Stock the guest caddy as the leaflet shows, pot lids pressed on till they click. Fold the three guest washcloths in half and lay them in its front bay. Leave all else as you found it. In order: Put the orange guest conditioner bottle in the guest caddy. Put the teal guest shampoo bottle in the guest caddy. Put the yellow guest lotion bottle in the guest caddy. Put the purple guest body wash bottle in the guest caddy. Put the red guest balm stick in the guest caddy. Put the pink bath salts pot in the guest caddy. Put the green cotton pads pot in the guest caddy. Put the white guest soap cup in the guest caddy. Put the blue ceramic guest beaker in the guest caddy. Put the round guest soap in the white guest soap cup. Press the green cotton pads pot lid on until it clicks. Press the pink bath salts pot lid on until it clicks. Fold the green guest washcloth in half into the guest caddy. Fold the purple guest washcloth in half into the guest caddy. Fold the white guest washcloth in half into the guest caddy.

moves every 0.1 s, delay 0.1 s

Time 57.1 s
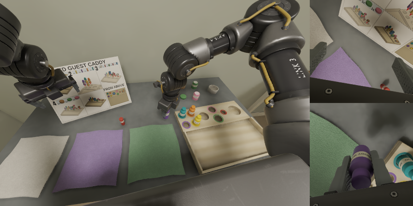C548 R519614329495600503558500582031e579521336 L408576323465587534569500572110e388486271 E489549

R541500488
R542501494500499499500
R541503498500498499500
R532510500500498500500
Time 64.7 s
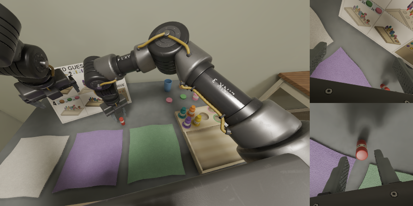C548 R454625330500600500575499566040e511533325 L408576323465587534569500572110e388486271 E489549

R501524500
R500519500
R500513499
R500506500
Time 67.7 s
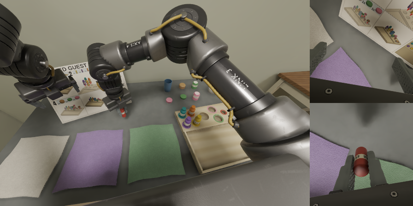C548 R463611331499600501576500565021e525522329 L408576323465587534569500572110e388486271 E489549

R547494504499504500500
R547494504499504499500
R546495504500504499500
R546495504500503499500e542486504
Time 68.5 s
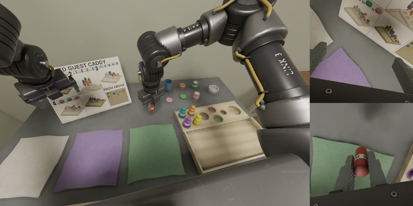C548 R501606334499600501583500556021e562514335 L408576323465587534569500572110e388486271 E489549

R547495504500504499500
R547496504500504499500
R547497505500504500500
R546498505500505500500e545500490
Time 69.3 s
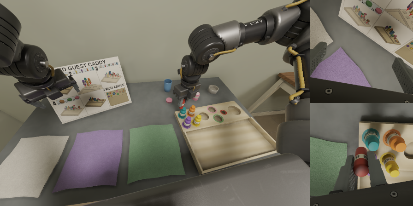C548 R540605338500600500590500544021e599515327 L408576323465587534569500572110e388486271 E489549

R547499505500506500500
R546500505500506500500
R546500506500506499500e535505478
R546501506500506499500e531498475
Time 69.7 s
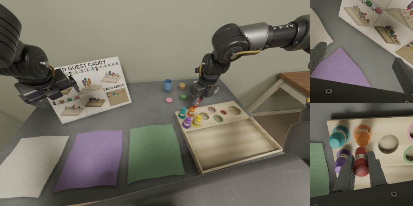C548 R557605340499600500593501538021e613518321 L408576323465587534569500572110e388486271 E489549

R546502505500506500500e529500475
R546504504500505500500
R546507505500504500500
R547509505500504499500
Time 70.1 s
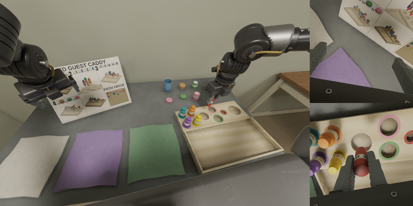C548 R578606342499600500596501529021e629521309 L408576323465587534569500572110e388486271 E489549

R547509506500504499500
R545509505500504499500
R540513504500504499500e517514484
R534519503500504499500
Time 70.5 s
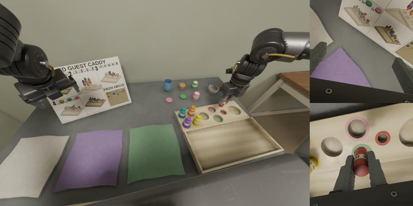C548 R597610345499600500597501524021e638528301 L408576323465587534569500572110e388486271 E489549

R522525503
R512528502
R505524501
R502516500
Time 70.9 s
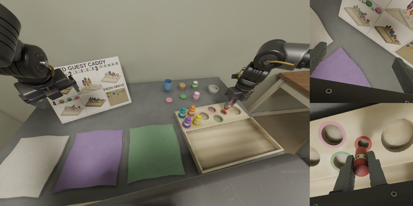C549 R605620345500600499598500521021e640534300 L408576323465587534569500572110e388486271 E489549

R501507500
R500502500
hold
hold
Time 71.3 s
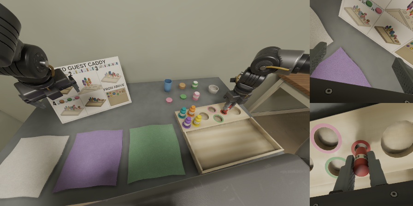C548 R606623346500600500598500521021e640535300 L408576323465587534569500572110e388486271 E489549

R499501500
R499503500
R500505500
R500505500
R500506500
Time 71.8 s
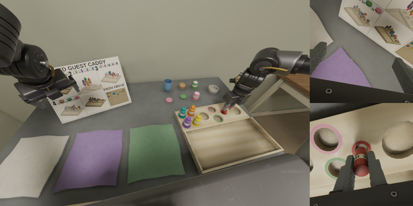C548 R606625346500600500598500521021e640535301 L408576323465587534569500572110e388486271 E489549

R499506500
R500505500
R500505500
R500505499
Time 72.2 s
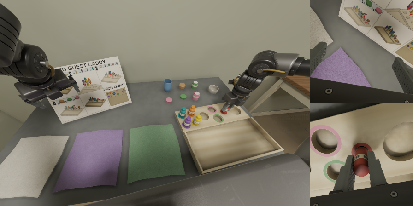C548 R606627346500600500598500521021e640536301 L408576323465587534569500572110e388486271 E489549

R500506499
R500506500
R500506500
R500505500e502506499
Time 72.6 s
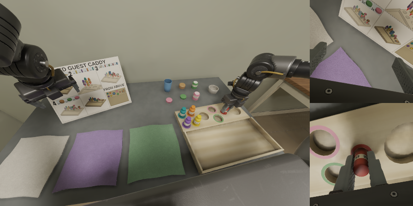C548 R606629345500600499598500521021e640537301 L408576323465587534569500572110e388486271 E489549

R500505500e503510499
R500500500e500500500
hold
hold
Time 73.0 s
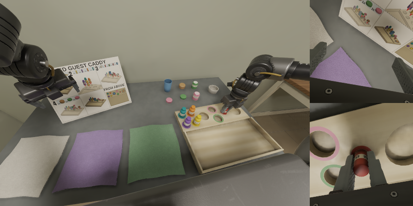C548 R606630346500600500598500521021e640538302 L408576323465587534569500572110e388486271 E489549

hold
hold
hold
R500500500500500500513
hold
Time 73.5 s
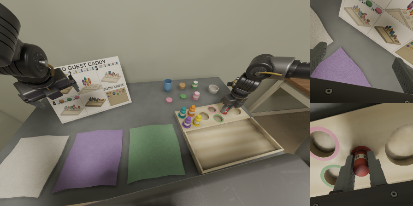C548 R606630346500600500598500521021e640538302 L408576323465587534569500572110e388486271 E489549

hold
hold
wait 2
R500494499
R500487500
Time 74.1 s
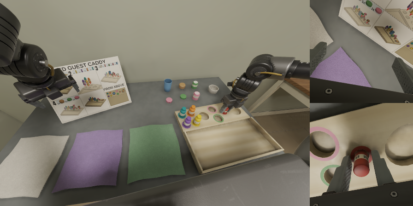C549 R606629345500600500598500521034e640537301 L408576323465587534569500572110e388486271 E489549

R497478502
R494472506500500500503
R487473514
R479478522500500500507
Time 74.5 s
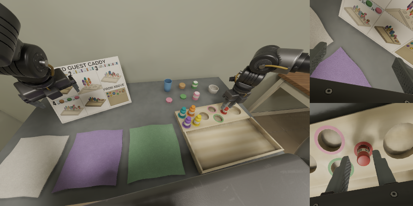C548 R604621347500600500598500521037e640535301 L408576323465587534569500572110e388486271 E489549

R473489530
R469497534500500500506
R468501535e465492533
R467502536500500500506e462492532
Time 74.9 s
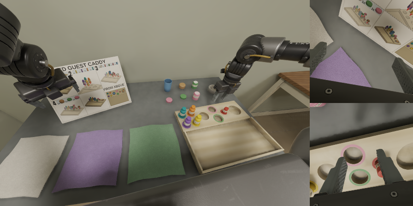C549 R591617361500600500598500521050e626529315 L408576323465587534569500572110e388486271 E489549

R467502536
R468502535501499500505
R471501531
R477501526
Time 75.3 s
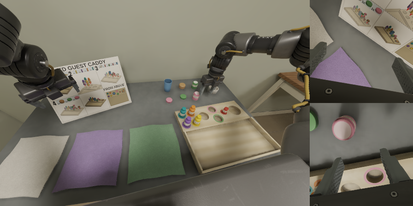C549 R579618375500600500598500522061e610528327 L408576323465587534569500572110e388486271 E489549

R482500519
R488500513
R494500507
hold
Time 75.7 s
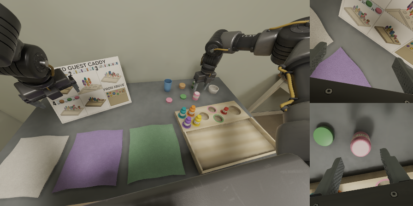C548 R573618382500600500598500522061e602529331 L408576323465587534569500572110e388486271 E489549

R500500500
hold
hold
R500503500
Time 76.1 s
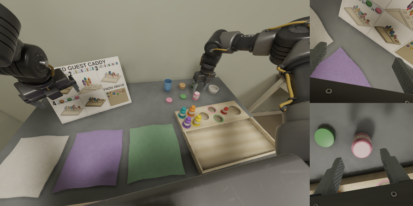C548 R573618382500600500598500522061e602529331 L408576323465587534569500572110e388486271 E489549

R501506500
R501511500
R501515500500501500500
R500520500
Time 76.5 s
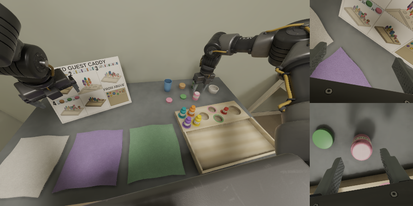C548 R573622382500600500598500522061e602531332 L408576323465587534569500572110e388486271 E489549

R500522500500500500497
R500522500
R500518500500500500500
R500513500
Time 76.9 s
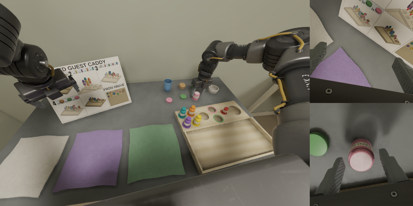C549 R573630382500600500598500522058e602535333 L408576323465587534569500572110e388486271 E489549

R500508500e502511501
R500505500e503509500
Re501503500
hold
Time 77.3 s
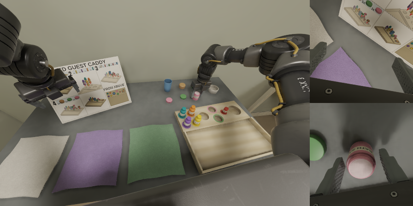C549 R573633382500600500598500521058e602540333 L408576323465587534569500572110e388486271 E489549

hold
hold
R500499500500500500493
hold
hold
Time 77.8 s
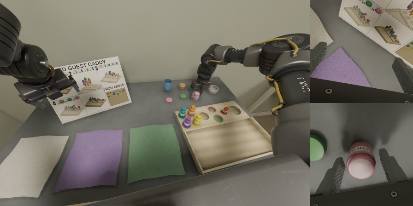C548 R573633382500600500598500521055e602539333 L408576323465587534569500572110e388486271 E489549

R500500500500500500493
R500500500500500500493
R500500500500500500493
R500500500500500500493
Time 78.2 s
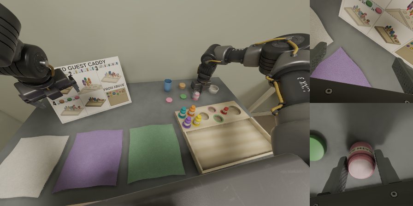C548 R573633382500600500598500521042e602539333 L408576323465587534569500572110e388486271 E489549

hold
R500500500500500500493
R500500499500500500493
hold
hold
R500500500
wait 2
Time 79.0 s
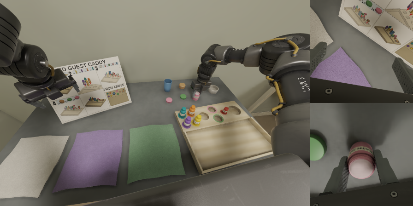C548 R573633382500600500598500521041e602539333 L408576323465587534569500572110e388486271 E489549

R500495500
R501489499
R501480498
R502474496
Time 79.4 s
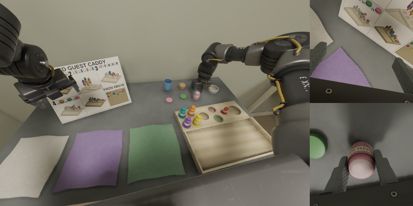C549 R573629381500600500598500521041e603537332 L408576323465587534569500572110e388486271 E489549

R504471492
R507473486
R512481477
R516490469
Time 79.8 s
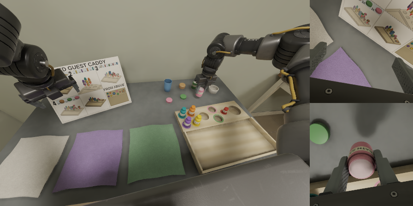C549 R576619376500600500598500521041e610531328 L408576323465587534569500572110e388486271 E489549

R519497465
R520499464
R520500463
R519500464e529501475
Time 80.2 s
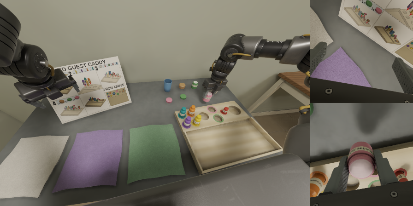C548 R584618361500600501598500521041e623532318 L408576323465587534569500572110e388486271 E489549

R516504470
R511509478
R507512487
R504512493
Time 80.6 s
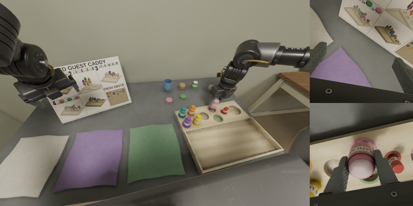C548 R589621352500600500598500521041e631534312 L408575323465587534569500572110e388486271 E489549

R501507497
hold
hold
hold
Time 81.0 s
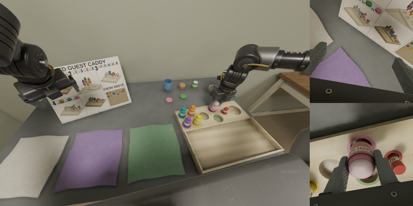C548 R590623351500600500598500521041e631535311 L408576323465587534569500572110e388486271 E489549

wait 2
R501502500
R501504500
R501506500
R500506500
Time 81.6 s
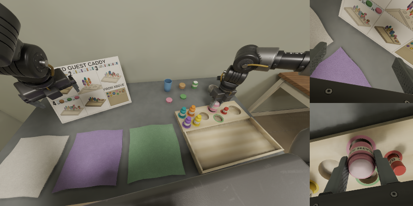C548 R590624351500600500598500521041e631535311 L408576323465587534569500572110e388486271 E489549

R500506500
R500505500
R500505500
R499505500
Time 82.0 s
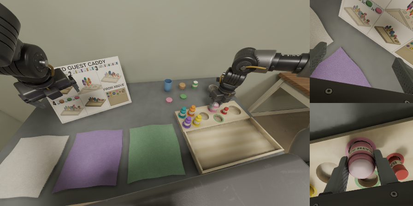C548 R590626351500600500598500521041e631537312 L408576323465587534569500572110e388486271 E489549

R499506500
R500506499
R500506499
R500505500
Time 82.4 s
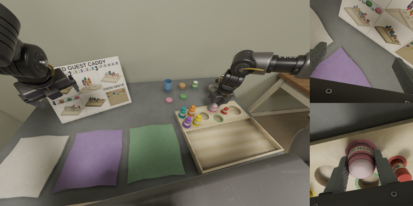C549 R590629351500600500598500521041e631538312 L408576323465587534569500572110e388486271 E489549

R500505500
R500505500
R500500500
hold
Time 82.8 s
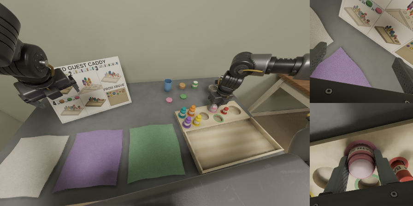C548 R590630351500600500598500521041e631538313 L408576323465587534569500572110e388486271 E489549

hold
hold
hold
hold
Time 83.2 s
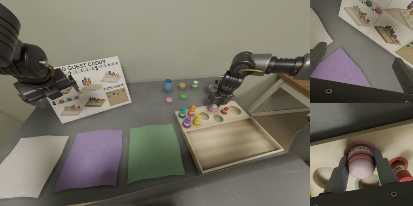C548 R590630351500600500598500521041e631538313 L408576323465587534569500572110e388486271 E489549

R500500500500500500512
hold
hold
hold
